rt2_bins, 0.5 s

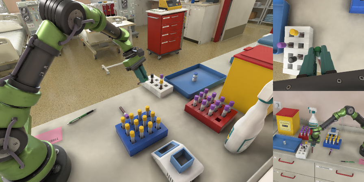R 490 168 103, 26 -38 -89, -94 -32 -14, 15. Camera 184 -331 477, 37 70 -61, 86 -50 -5

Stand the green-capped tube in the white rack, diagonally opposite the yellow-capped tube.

0 162 161 144 63 110 155 225
